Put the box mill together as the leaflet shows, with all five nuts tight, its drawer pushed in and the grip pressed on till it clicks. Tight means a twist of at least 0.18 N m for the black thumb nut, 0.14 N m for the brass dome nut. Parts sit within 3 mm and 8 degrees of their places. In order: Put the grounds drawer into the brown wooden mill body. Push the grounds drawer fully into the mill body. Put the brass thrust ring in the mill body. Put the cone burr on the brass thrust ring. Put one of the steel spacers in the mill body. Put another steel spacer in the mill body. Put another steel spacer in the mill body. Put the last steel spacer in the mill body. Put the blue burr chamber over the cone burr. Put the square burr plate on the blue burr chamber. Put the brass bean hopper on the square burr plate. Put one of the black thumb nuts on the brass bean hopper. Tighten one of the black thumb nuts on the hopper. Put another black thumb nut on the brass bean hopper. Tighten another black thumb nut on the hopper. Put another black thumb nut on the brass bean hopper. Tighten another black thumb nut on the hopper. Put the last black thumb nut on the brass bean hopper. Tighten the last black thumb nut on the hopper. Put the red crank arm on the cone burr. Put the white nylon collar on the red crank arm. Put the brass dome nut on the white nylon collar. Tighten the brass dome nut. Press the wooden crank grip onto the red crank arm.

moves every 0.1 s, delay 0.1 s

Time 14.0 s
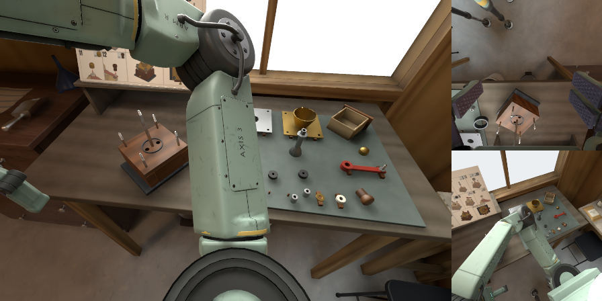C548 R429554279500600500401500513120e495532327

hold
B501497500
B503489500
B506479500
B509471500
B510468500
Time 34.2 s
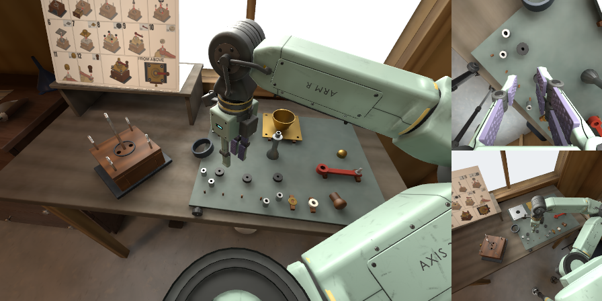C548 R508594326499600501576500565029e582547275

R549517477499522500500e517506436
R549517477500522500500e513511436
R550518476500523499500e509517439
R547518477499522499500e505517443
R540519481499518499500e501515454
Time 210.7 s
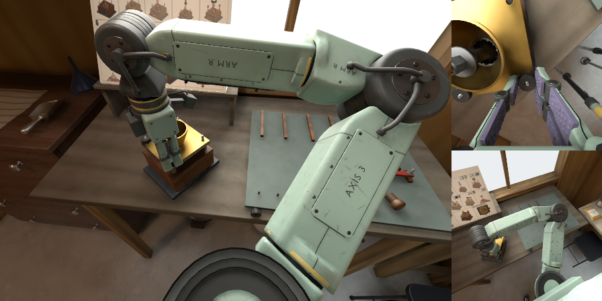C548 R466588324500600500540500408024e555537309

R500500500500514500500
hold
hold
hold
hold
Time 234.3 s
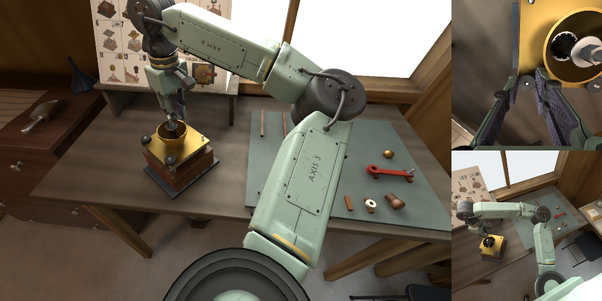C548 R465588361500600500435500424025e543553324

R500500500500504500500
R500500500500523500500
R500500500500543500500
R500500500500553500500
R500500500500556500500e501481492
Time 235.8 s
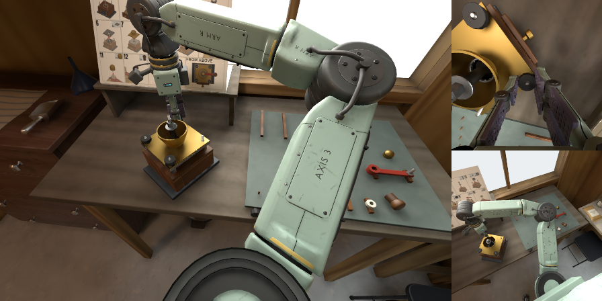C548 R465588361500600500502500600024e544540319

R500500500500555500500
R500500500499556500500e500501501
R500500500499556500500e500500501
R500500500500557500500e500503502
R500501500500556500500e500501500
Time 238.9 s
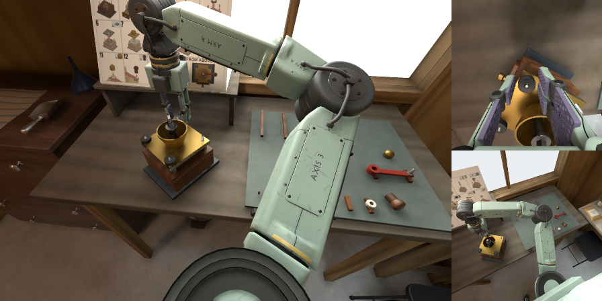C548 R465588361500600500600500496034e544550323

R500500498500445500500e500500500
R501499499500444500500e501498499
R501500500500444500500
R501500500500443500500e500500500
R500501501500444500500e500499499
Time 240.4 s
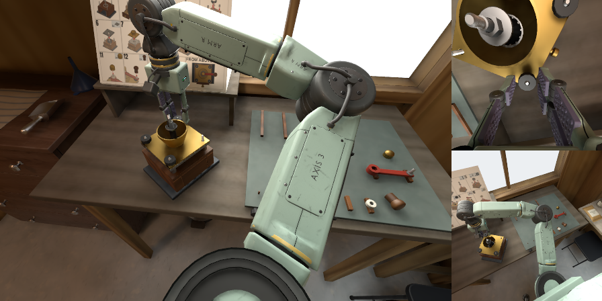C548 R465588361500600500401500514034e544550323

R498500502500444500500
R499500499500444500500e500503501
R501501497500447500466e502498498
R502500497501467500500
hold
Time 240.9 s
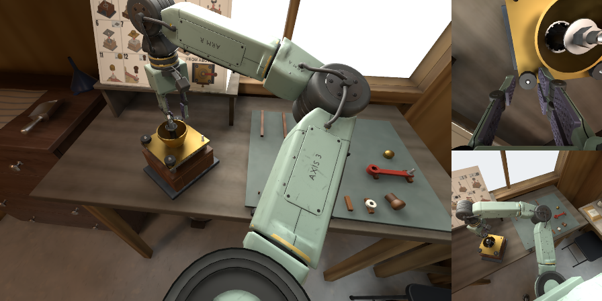C548 R465588361500600500432500427031e544550323

R500500500500498500500
hold
hold
R500500500500504500500
R500500500500523500500
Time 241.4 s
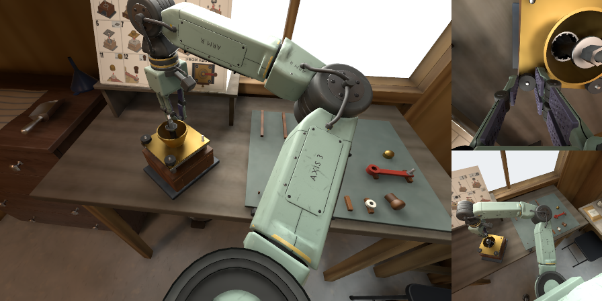C548 R465588361500600500434500425024e544550323

R500500500500543500500
R500500500500553500500
R500500500500556500500
R500500500500556500500e500480490
R500500500500556500500e500488494
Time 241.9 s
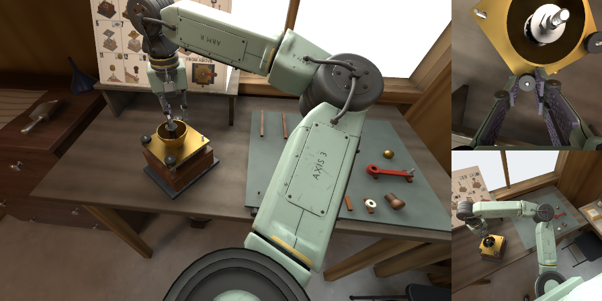C548 R465588361500600500400500495024e544542320

R500500500500557500500e500494497
R500500500500556500500e500501501
R500500500500556500500e501501500
R500500500500557500500e500498499
R500500500500555500500e500500500
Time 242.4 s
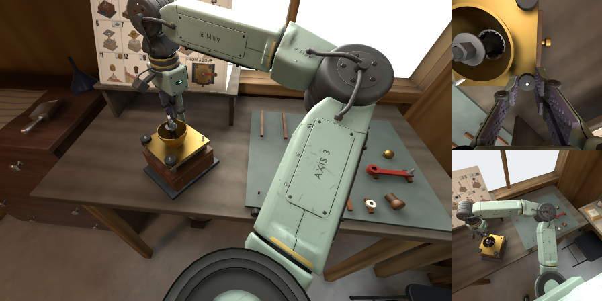C548 R465588361500600500443500582024e544541319

R500500500500555500500e500500500
R500500500500557500500e500502501
R500500500500556500500e500500500
R500500500500556500500e500502501
R500500500500556500500
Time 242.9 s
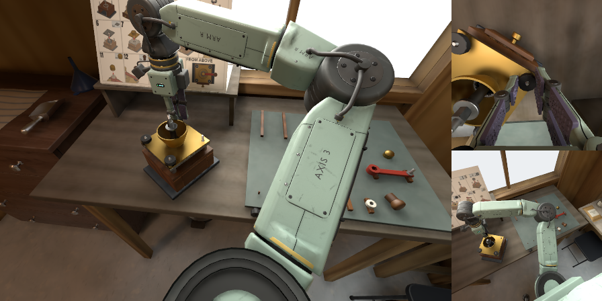C548 R465588361500600500540500592024e544541319

R500500500500555500500e500500500
R500500500500556500500e500499500
R500500500500556500500e500504502
R500500500500557500500e499499500
R500500500499556500500e499503502
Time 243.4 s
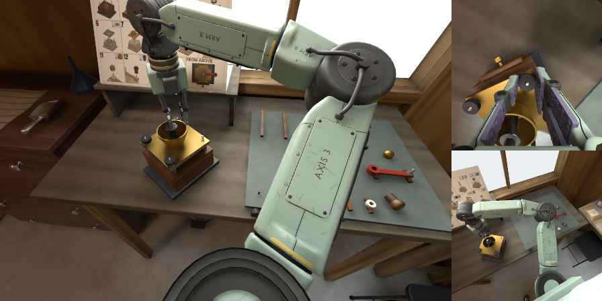C548 R465588361500600500599500515024e544541319

R500500500499556500500e500499500
R500500500500555500500e500500500
R500501500500556500500e500499499
R500501500500556500500e500502501
R500501500500556500500e500501500
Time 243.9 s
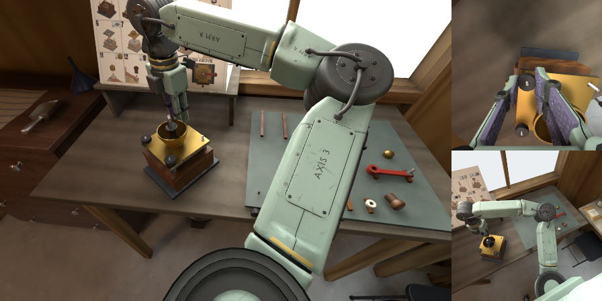C548 R465588361500600500565500424024e544541319

R500501500500556500500
R500501500500552500510
R500501500500533500500
hold
R500499500500502500500
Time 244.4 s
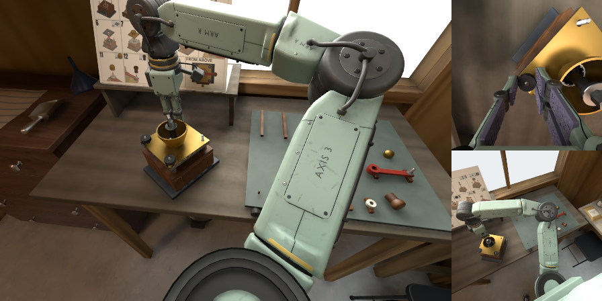C548 R465588361500600500490500400032e543536317

hold
hold
hold
R501500501500478500500e502511506
R502500502500455500500
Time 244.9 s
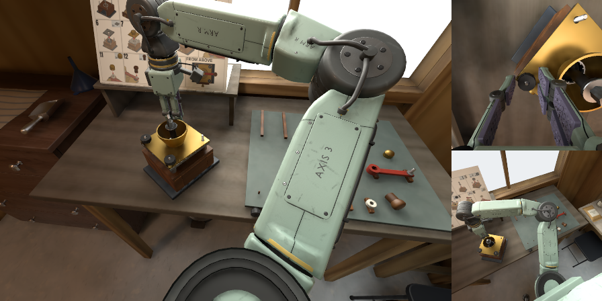C548 R465588361500600500493500400034e543538318

R502501503500445500500
R501501502500444500500
R500500501500443500500
R499500501500445500500
R499500500500444500500
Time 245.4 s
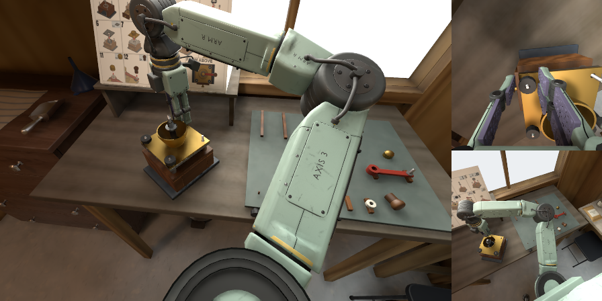C548 R465588362500600500580500440034e544547322

R499500498500445500500e499506503
R499500497500444500500
R500500497500444500500e500503501
R500501498500445500500e501497498
R500500499500445500500
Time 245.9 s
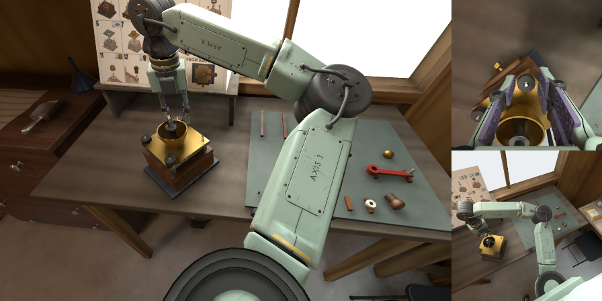C548 R465588361500600500594500535034e544549323

R500499499500444500500e501497498
R500500500500444500500
R501500500500444500500e500502501
R500500500500444500500e501498499
R500500501500445500500
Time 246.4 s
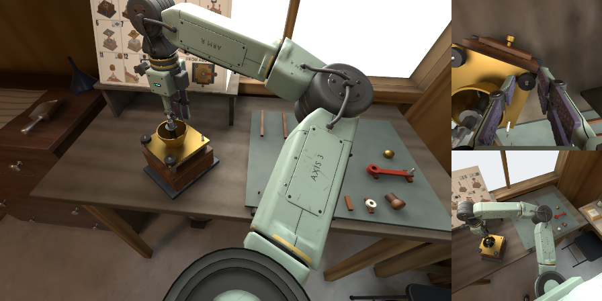C548 R465588361500600500520500598034e544549323

R500500500500445500500e500497499
R500501501500445500500e501499499
R501500500500445500500e500503501
R500500500499445500500e500500500
R500500501500445500500
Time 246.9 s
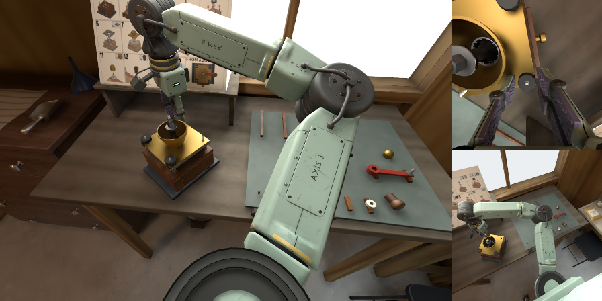C548 R465588361500600500428500569034e544550323

R500500502500445500500e499496499
R499500503500444500500e499499500
R499499503500445500500e498501501
R498500502500443500500e499499500
R499500499500444500500
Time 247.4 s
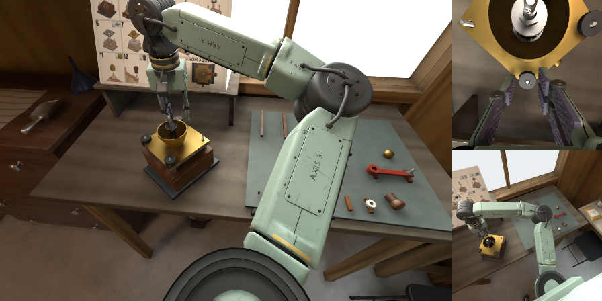C548 R465588362500600500403500476034e543549323

R501500496500448500466
R501501497500466500500
R500500500500487500500
R499500500
hold
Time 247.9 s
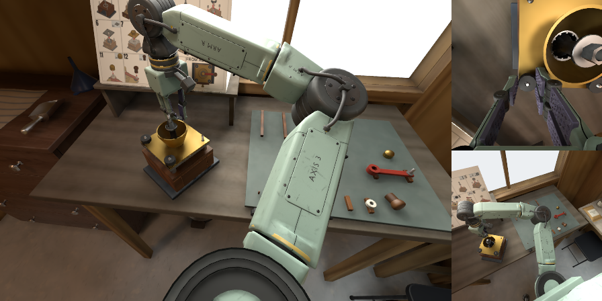C548 R465588361500600500434500425025e543553324

hold
R500499500500504500500
R500500500500523500500
R501500500500544500500e502484493
R501500501500554500500
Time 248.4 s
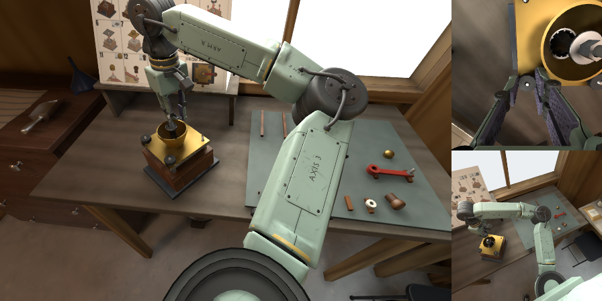C548 R465588361500600500419500441024e544550323

R501500501500556500500
R501500501500556500500
R500500500500556500500
R500500500500556500500e500489495
R500500501500556499500e500495498
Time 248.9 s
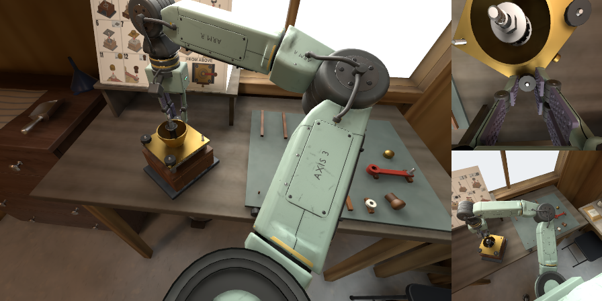C548 R465588361500600500407500537024e544541319

R501500501500557499500e499495498
R501500501500556500500e499499500
R501500501500557500500e499499500
R500500501500556499500e500502501
R500500501500557499500e500500500
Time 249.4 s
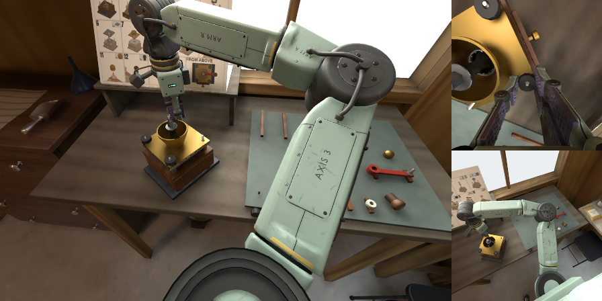C548 R465589361500600500482500598024e544541319

R501500501500557500500e501503501
R501500501500557500500
R501500501500557500500e500500500
R501500501500558499500e499499500
R501500500500557499500e500504502
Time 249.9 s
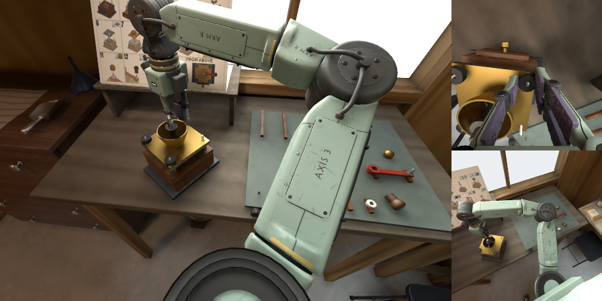C548 R465589361499600500574500567025e544541319

R501500499500558499500
R501500499500558500500e500502501
R501500499499557500500e500500500
R500500500499557500500e499501501
R501500501500557499500e499498500
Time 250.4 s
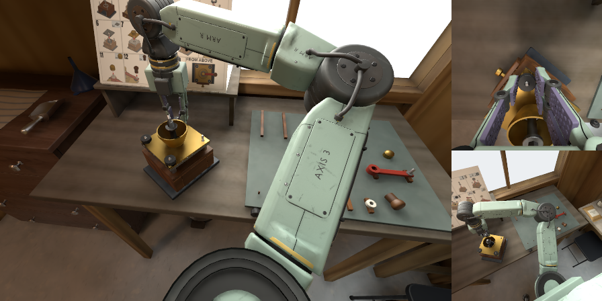C548 R465589361499600500592500462025e544541319

R500500500500553499500e499499500
R500500500500534500500
R500500500500514500500
hold
hold
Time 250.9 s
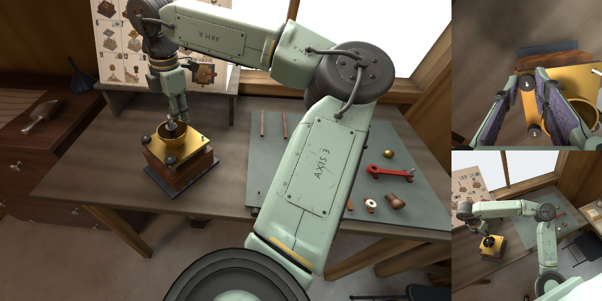C548 R465589361500600500562500421024e544540319

R500500500500515500500e501501500
R500500500500529500500e501507503
R501500500500536500500
R501500500500537500500e500495498
R500500500500537500500
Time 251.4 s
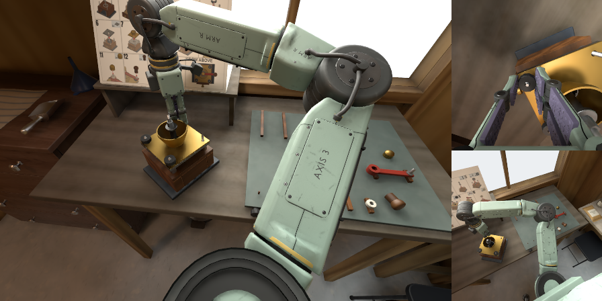C548 R465589361500600500527500404025e544540319

R499500500500535500500
R499499501500522500500
R500499501500510500510
R500499501500502500509
hold
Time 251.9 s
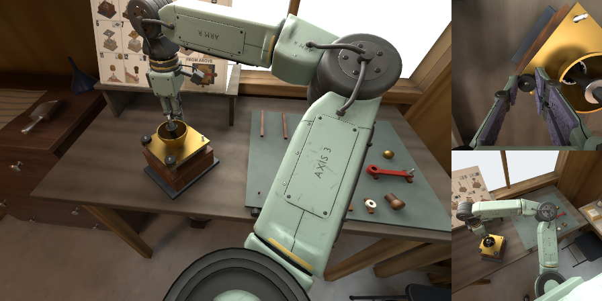C548 R465589361500600500488500401027e543537318

hold
hold
hold
R500493499
R500485499
R500471500
